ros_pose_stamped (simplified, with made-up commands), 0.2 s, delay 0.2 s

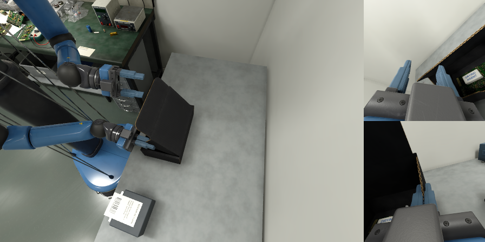R 559 -25 130, 100 2 -4, 2 -100 -5, 6. L 485 113 289, 95 25 -19, -6 -47 -88, 56. Base. Camera 758 -195 733, -19 44 -88, 94 33 -4
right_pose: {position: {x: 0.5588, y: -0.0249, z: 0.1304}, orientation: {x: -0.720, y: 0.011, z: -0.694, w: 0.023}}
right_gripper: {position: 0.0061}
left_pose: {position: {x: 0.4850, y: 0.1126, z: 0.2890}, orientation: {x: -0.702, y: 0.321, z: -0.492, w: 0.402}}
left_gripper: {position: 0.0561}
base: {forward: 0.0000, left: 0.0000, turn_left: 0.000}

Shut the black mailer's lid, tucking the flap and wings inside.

right_pose: {position: {x: 0.5589, y: -0.0249, z: 0.1297}, orientation: {x: -0.721, y: 0.012, z: -0.692, w: 0.022}}
right_gripper: {position: 0.0037}
left_pose: {position: {x: 0.5233, y: 0.1026, z: 0.3155}, orientation: {x: -0.710, y: 0.511, z: -0.342, w: 0.343}}
base: {forward: 0.0002, left: 0.0000, turn_left: 0.000}
